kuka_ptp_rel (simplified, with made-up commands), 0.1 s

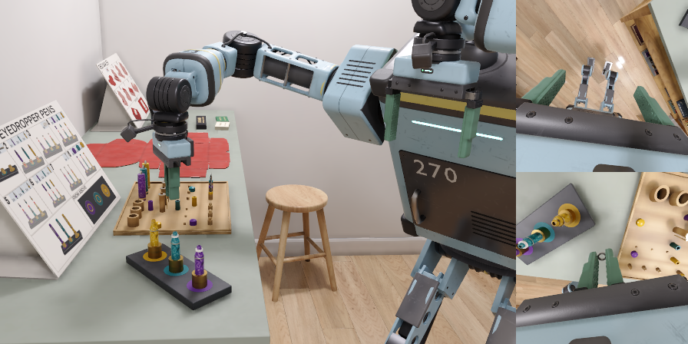R joints -19 112 41 100 103 -79 43, 476 -455 128, 0 -1 -100, -31 -95 1, 13. L joints 149 21 -82 108 -57 98 -89, 363 41 326, 0 0 -100, 0 -100 0, 110. Torso joints 382. Base. Camera 1083 393 526, -68 -66 -32, -71 71 2

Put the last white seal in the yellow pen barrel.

R: PTP_REL {A1 -2.58, A2 4.10, A3 0.99, A4 -3.97, A5 2.22, A6 1.25, A7 -0.65}
R: GRIP(10.0)
L: PTP_REL {A1 0.01, A2 -0.05, A3 0.00, A4 -0.03, A5 0.00, A6 0.00, A7 0.02}
